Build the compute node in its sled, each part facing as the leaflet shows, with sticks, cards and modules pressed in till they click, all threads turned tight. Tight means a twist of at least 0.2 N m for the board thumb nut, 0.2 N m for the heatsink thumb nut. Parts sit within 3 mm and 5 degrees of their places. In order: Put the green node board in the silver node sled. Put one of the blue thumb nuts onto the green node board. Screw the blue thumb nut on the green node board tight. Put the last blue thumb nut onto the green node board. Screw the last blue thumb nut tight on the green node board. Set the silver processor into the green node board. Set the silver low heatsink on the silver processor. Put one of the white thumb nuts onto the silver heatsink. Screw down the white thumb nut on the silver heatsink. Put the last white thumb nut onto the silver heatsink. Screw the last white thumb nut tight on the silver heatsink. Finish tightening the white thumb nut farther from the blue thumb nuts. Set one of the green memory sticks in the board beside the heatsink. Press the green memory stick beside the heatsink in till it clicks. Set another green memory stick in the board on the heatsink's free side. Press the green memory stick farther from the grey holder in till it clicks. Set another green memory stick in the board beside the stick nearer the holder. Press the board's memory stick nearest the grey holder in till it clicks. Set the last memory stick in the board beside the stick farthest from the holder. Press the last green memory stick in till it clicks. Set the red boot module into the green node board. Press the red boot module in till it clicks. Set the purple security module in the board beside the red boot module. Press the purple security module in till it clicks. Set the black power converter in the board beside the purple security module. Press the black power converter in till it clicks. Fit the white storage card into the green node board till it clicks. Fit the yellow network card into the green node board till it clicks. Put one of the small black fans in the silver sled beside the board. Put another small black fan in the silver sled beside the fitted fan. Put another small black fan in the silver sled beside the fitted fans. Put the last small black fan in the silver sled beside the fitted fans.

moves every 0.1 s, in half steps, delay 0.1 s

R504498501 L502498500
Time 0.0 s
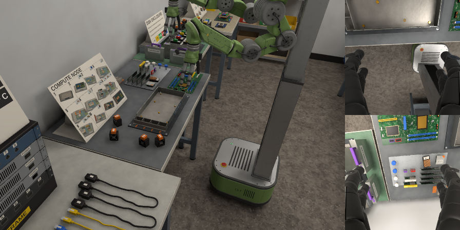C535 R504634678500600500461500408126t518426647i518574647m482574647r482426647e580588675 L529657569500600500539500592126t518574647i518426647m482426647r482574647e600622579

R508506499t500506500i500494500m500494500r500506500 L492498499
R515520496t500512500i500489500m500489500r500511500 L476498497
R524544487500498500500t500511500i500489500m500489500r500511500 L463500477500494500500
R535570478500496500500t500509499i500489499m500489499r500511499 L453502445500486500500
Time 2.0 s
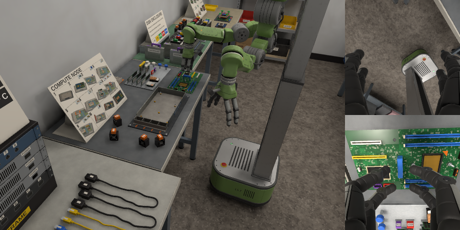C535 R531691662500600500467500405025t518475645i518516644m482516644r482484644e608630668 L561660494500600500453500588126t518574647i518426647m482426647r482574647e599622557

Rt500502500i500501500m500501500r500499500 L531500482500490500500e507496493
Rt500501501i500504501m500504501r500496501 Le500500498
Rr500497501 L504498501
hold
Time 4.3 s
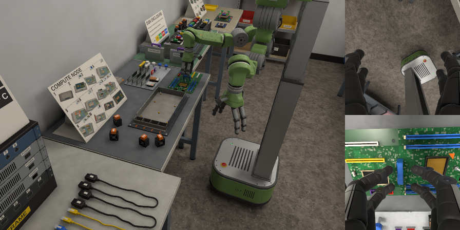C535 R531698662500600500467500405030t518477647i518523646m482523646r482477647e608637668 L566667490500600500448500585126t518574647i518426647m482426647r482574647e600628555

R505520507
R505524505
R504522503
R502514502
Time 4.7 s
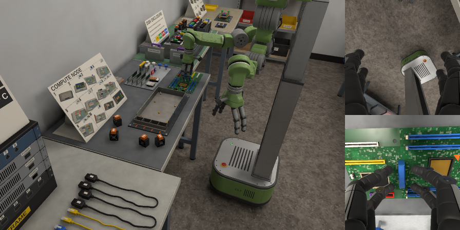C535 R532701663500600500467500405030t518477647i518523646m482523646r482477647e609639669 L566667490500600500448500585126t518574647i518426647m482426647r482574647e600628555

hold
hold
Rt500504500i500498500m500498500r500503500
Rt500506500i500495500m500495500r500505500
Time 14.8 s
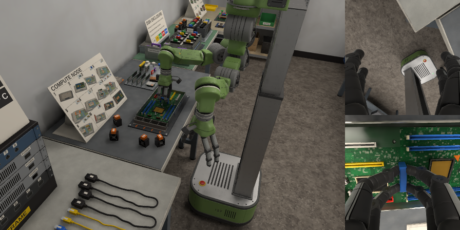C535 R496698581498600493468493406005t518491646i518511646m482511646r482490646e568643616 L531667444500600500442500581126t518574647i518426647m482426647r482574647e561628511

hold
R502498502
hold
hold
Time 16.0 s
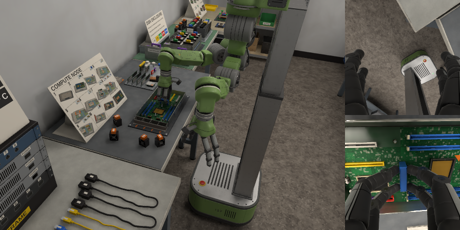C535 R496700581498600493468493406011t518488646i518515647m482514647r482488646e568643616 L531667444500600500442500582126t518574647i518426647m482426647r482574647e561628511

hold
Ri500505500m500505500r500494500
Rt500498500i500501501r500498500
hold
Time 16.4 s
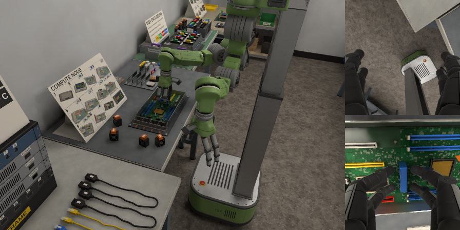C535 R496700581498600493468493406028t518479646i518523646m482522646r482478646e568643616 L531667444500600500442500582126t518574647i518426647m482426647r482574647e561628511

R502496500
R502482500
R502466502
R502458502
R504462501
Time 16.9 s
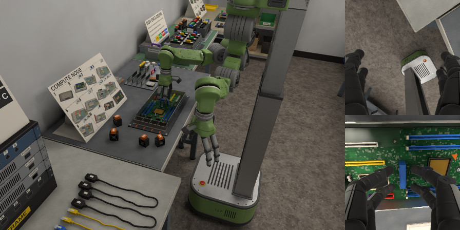C535 R496697581498600493468493406028t518478647i518522647m482522646r482478646e568642616 L531667444500600500442500582126t518574647i518426647m482426647r482574647e561628511

R504478501
R502492500
hold
hold
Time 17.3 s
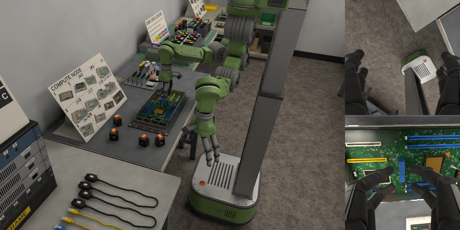C535 R496691581498600493468493406028t518478647i518522647m482522646r482478646e568641615 L531667444500600500442500581126t518574647i518426647m482426647r482574647e561628511

R503486513t500497500i500502500m500502501r500498500
R504474529
R506478560t500498500
R508490591502500500500m500501500
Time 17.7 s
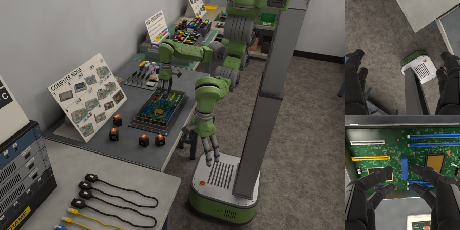C535 R496689584498600493468492406031t518476647i518523647m482524647r482477647e568640617 L531667444500600500442500582126t518574647i518426647m482426647r482574647e561628511

R509496608502502498500
R508498612502502498500
R508498612
R508500612504500499500
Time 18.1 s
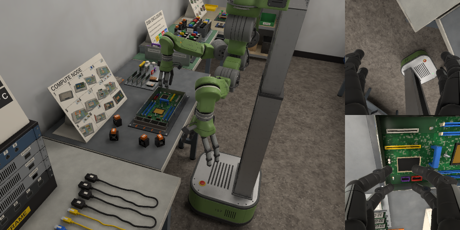C535 R498688608498600493467493406033t518475647i518524647m482524647r482476647e574641627 L531667444500600500442500581126t518574647i518426647m482426647r482574647e561628511

R508500612
R508500612504502499500
R508498612
R508498612504500499500
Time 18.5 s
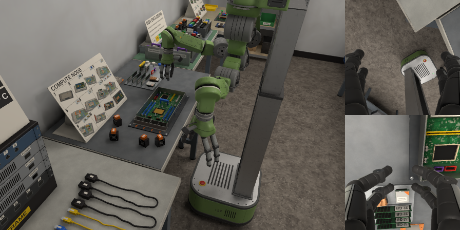C535 R499688630498600495467495406033t518475647i518524647m482524647r482476647e575640632 L531667444500600500442500581126t518574647i518426647m482426647r482574647e561628511

R508500612
R508500612
R507500614504502499500
R508498612
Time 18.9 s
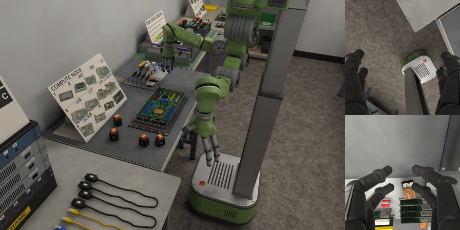C535 R500688654499600496467496406033t518475647i518524647m482524647r482476647e574639639 L531667444500600500442500581126t518574647i518426647m482426647r482574647e561628511

R508498612504502501500
R508500612
R509506606504500499500
R507514595
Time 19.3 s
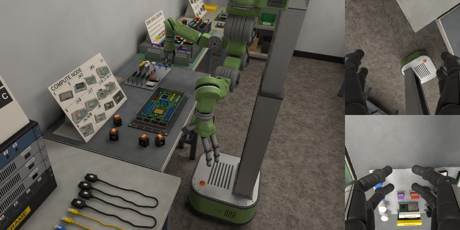C535 R501688682499600498466498406033t518475647i518524647m482524647r482476647e569636650 L531667444500600500442500582126t518574647i518426647m482426647r482574647e561628510

R505526564
R502532529
R503522507
hold
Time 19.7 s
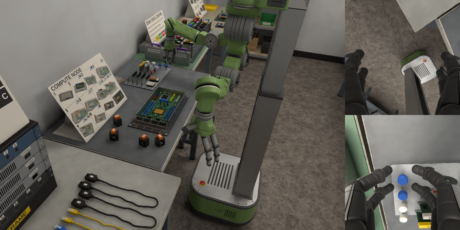C535 R502693693500600499466499406033t518475647i518524647m482524647r482476647e567637654 L531667444500600500442500582126t518574647i518426647m482426647r482574647e561628510

hold
hold
hold
hold
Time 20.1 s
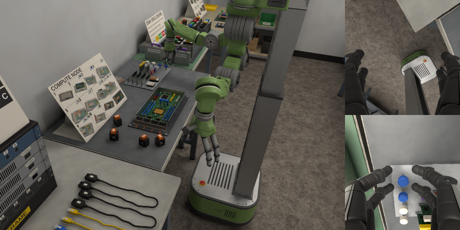C535 R502694693500600500466500406033t518475647i518524647m482524647r482476647e568637654 L531667444500600500442500581126t518574647i518426647m482426647r482574647e561628510

hold
R500500500
hold
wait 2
R500510502500502500500
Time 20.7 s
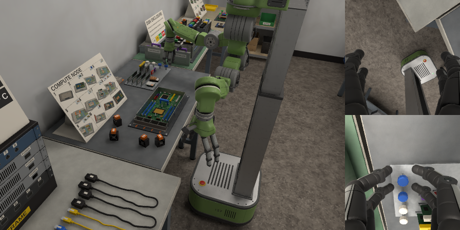C535 R501694693500600500466500406033t518475647i518524647m482524647r482476647e567637654 L531667444500600500442500581126t518574647i518426647m482426647r482574647e561628510

R496522501
R498526500
R500524500
R502514500
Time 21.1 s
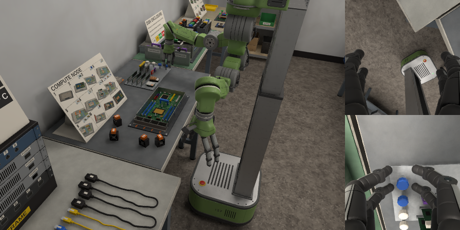C535 R501699693500600500465500406033t518475647i518524647m482524647r482476647e567638654 L531667444500600500442500581126t518574647i518426647m482426647r482574647e561628510

hold
hold
hold
Rt500503500i500496500m500497500r500503500e502482498
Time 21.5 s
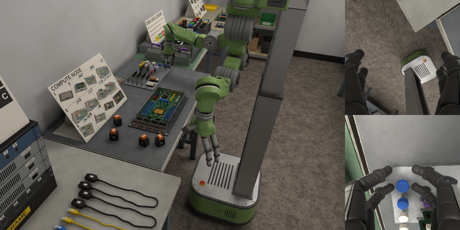C535 R501700693500600500465500406033t518475647i518524647m482524647r482476647e567639654 L531667444500600500442500582126t518574647i518426647m482426647r482574647e561628510

Rt500505500i500494500m500495500r500505500e500484500
Rt500505500m500495500
Rt500501500i500498500m500498500r500502500
Rt500510497i500485495m500485495r500515495
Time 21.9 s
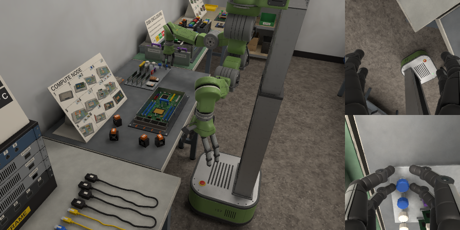C535 R501700693500600500465500406023t518480647i518519647m482520647r482480647e567637654 L531667444500600500442500582126t518574647i518426647m482426647r482574647e561628511

Rt500519492i500472487m500472487r500528488
R502496500t500524488i500466481m500465481r500535481
R502486500t500493503i500511504m500500501r500500501
R502474500
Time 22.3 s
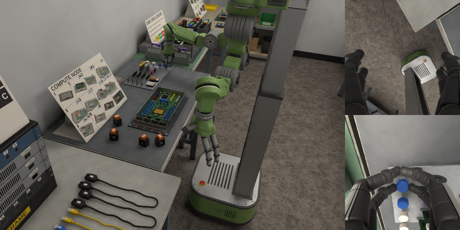C535 R501699693500600500465500406000t518492642i518502640m482517646r482482646e567637654 L531667444500600500442500582126t518574647i518426647m482426647r482574647e561628511

R502466500t500490504i500516506
R502468500
R502480500t500499500i500503500r500502499
Rm500498499r500503499
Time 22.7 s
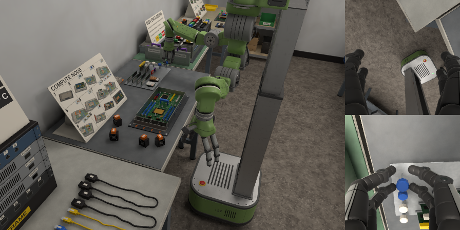C535 R501693693500600500465500406021t518482646i518518647m482520647r482480647e567635654 L531667444500600500442500581126t518574647i518426647m482426647r482574647e561628511

hold
Rm500497499
Rr500503499
R502496500
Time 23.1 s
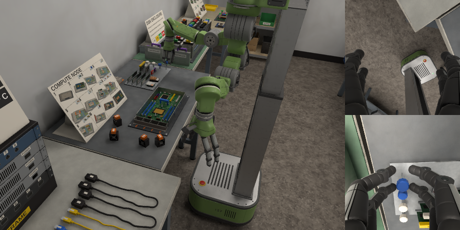C535 R501693693500600500465500406021t518482646i518518646m482520647r482481647e567635654 L531667444500600500442500581126t518574647i518426647m482426647r482574647e561628511

R502482500m500496499r500504499
R503464496500496500500
R504450472500482500500
R506444442500464500500r500504499
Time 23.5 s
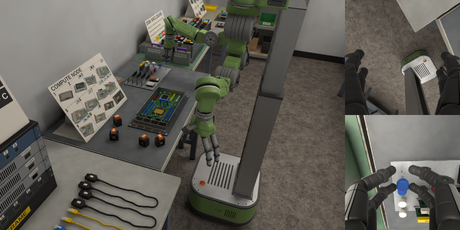C535 R501688692500600500468500405021t518482646i518518646m482519647r482481647e567633654 L531667444500600500442500582126t518574647i518426647m482426647r482574647e561628511

R509464414500446500500m500495499
R511486396500434500500m500495498
R511498388500430500500r500505498
R508500389498430500500m500495498
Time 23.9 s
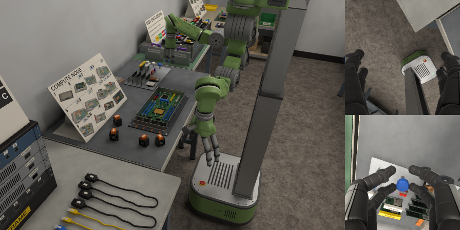C535 R502681673499600501509501400021t518482646i518518646m482519647r482481647e572632645 L531667444500600500442500581126t518574647i518426647m482426647r482574647e561628511

R510502390498428500500
R510500390498428500500r500505499
R510500392498430500500
R510500392498430500500m500494498
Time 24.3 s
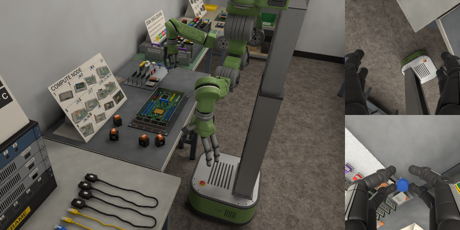C535 R504681648499600501559501419021t518482646i518518646m482519647r482481647e579632636 L531667444500600500442500581126t518574647i518426647m482426647r482574647e561628511

R512500390500430500500r500506498
R512498390500430500500e508506473
R510500390498430500500
R510500392498430500500
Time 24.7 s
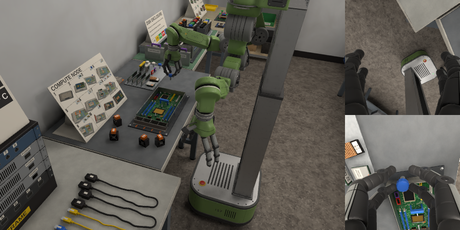C535 R506682621500600501594501467021t518482646i518518646m482519646r482481647e582633629 L531667444500600500442500582126t518574647i518426647m482426647r482574647e561628511

R510498392498430500500r500506498
R510498392498430500500r500507498
R510498392498430500500
R509504396498432500500
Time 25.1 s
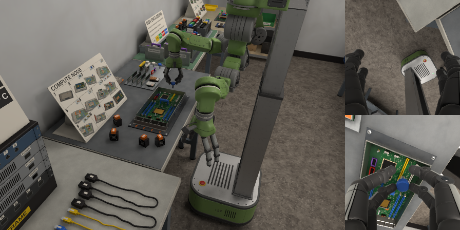C535 R508682597500600501598500520021t518482646i518518646m482519646r482481647e580631622 L531667444500600500442500582126t518574647i518426647m482426647r482574647e561628511

R508522412498442500500m500493498
R508540432498456500500m500493498
R505544464498476500500m500493498
R502538490m500493498
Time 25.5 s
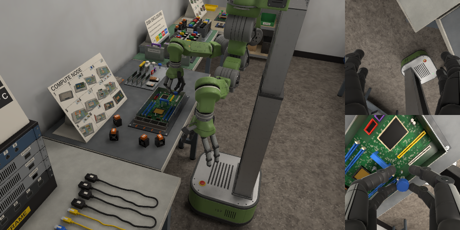C535 R509689582501600501586499552021t518482646i518518646m482519646r482481647e577632617 L531667444500600500442500582126t518574647i518426647m482426647r482574647e561628511

R500524502m500493498
Rm500493499r500508498
hold
hold
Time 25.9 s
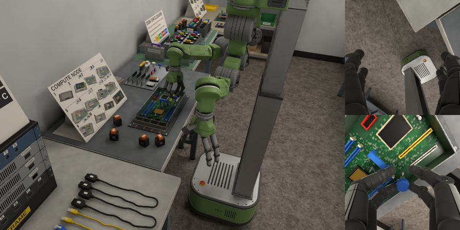C535 R509692582500600500586499552021t518482646i518518646m482519647r482482647e577634617 L531667444500600500442500582126t518574647i518426647m482426647r482574647e561628511

Rm500492498
R504500501
R504504501
R504510501502500498500
R502516500m500492497
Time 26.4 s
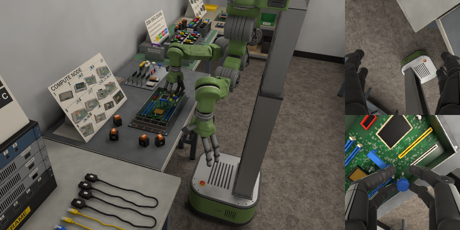C535 R509693582501600501586499551021t518482646i518518646m482519647r482482647e577634617 L531667444500600500442500581126t518574647i518426647m482426647r482574647e561628511

R502518500
R502516500m500491497
R502514500
hold
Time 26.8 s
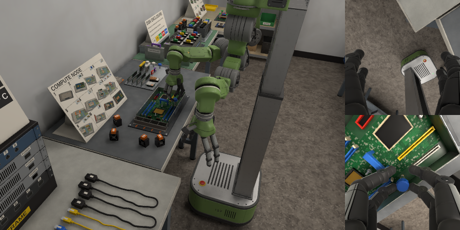C535 R509696582501600502586498551021t518482646i518518646m482519647r482481647e577635617 L531667444500600500442500581126t518574647i518426647m482426647r482574647e561628511

hold
R502500502
Rm500491496r500508497
Rt500497500i500503500m500494496r500504497
Rt500495501i500505501m500497497r500501498
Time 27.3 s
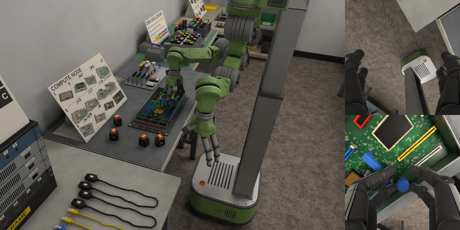C535 R509697582501600501586498551021t518482646i518518646m482519647r482482647e577636617 L531667444500600500442500581126t518574647i518426647m482426647r482574647e561628511

Rt500495500m500498497r500500498
Rt500497500i500503500m500499498r500500499
Rm500499499r500499499
Rm500499500r500499500
R504498501m500500501r500498500
R507496495498500500500m500501500r500497501
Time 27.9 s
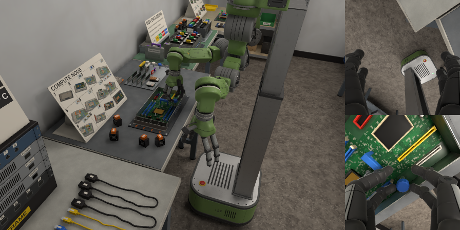C535 R509697582501600501586498551031t518476646i518523646m482520645r482479645e577636617 L531667444500600500442500581126t518574647i518426647m482426647r482574647e561628511

R510494490496500497500m500501500
R511496486496500497500m500503501r500498501
R511498486496492497500t500503500i500498500m500500501r500501501
R508498491496454499500t500505500i500496500m500498501r500507501
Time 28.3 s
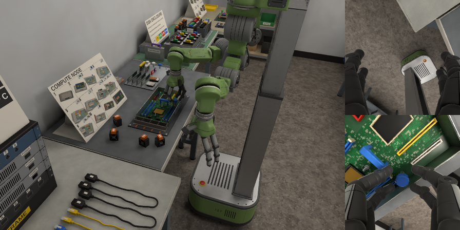C535 R511697579503600499585498552031t518477646i518523646m482522646r482477646e577636616 L531667444500600500442500582126t518574647i518426647m482426647r482574647e561628511

R505498497496414501500i500496500r500504500
R502500500496396501500t500505500i500496500m500496500r500505500
R502500502496392501500t500505500i500496500m500496500r500505500
R502498502496392501500i500496500m500496500e498478500 Le500502498
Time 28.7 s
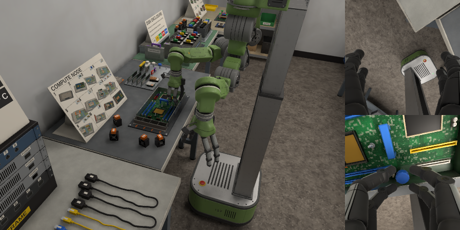C535 R512697578503600499538500592021t518483646i518519646m482519646r482482647e577634616 L531667444500600500442500581126t518574647i518426647m482426647r482574647e561628511

R502498500496392501500i500496500m500496500
R502500500496392501500t500508497i500488496m500488496r500513495
R502500502496392501500t500502500i500499500m500499500r500502500
R502500502496392501500t500504501i500497501m500497501r500504501
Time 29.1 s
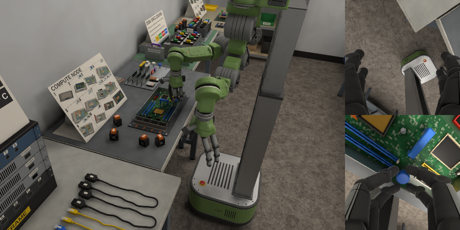C535 R512697578504600499449503586005t518490645i518510645m482510644r482492644e577629616 L531667444500600500442500582126t518574647i518426647m482426647r482574647e561628511

R502500500498400502500i500499502m500500502r500500502
R502500500498432502500t500504501m500497501r500503501
R502498502498478502500t500505500i500495500m500495500r500505500
R504500503500540500500t500505500i500495500m500495500r500501500
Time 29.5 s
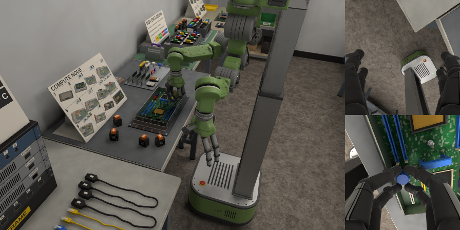C535 R512697578504600499414504552003t518492647i518510647m482510647r482491647e577628616 L531667444500600500442500582126t518574647i518426647m482426647r482574647e561628511

R502500500502590498500i500495500m500495500
R502500502504610499500t500510495i500487494m500488494r500514493
R502500502504614499500t500525485i500468479m500467479r500534478e500512500
R502498500504614499500t500536473i500455461m500455461r500547460
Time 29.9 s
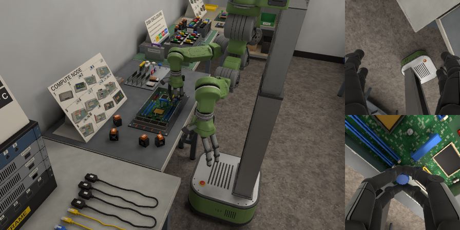C535 R512697578504600499463503593000t518495647i518506646m482506646r482495646e577630616 L531667444500600500442500581126t518574647i518426647m482426647r482574647e561628511

R502498500504616499500t500537472i500454458m500453458r500548457
R504496503504614499500t500536472
R504496503504614499500r500546458
R504498503504614499500
